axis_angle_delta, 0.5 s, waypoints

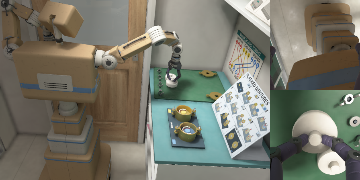R 227 -682 66, 0 0 -100, 50 87 0, 17, tips 0 -17 145, 0 16 146. L 185 129 172, 0 0 -100, 0 -100 0, 126, tips 0 75 146, 0 -74 147. Base. Camera -1127 -482 895, 82 3 -57, 7 -100 4

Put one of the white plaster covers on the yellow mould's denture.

right position: 0.0 0.0 2.6; rotation: 0.22 0.97 0.11 0.1; gripper: 0.2; thumb: 0.0 1.2 -0.5; index: 0.0 -1.8 -0.7
left position: 0.0 0.0 0.0
base: 0.0 0.0 0.0
